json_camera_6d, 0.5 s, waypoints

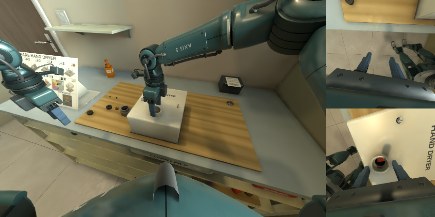R -31 -3 471, 1 73 68, 27 -66 70, 64. L -354 33 374, 0 73 68, 89 31 -33, 51. Base. Head 1 43. Camera 486, 0 -73 -68
{"right": {"position": [-0.031, -0.003, 0.471], "rotation": [-0.962, -0.182, 0.202, 0.272, -0.658, 0.702], "gripper": 0.064}, "left": {"position": [-0.354, 0.033, 0.374], "rotation": [0.451, -0.609, 0.652, 0.893, 0.310, -0.328], "gripper": 0.051}, "base": [0.000, 0.000, 0.000], "head": [0.018, 0.750]}

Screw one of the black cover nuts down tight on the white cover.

{"right": {"position": [0.135, 0.011, 0.413], "rotation": [-0.815, -0.395, 0.425, 0.580, -0.558, 0.593], "gripper": 0.064}, "left": {"position": [-0.347, -0.003, 0.499], "rotation": [-0.094, -0.678, 0.729, 0.996, -0.065, 0.068], "gripper": 0.051}, "base": [0.000, 0.000, 0.000], "head": [0.019, 0.750]}
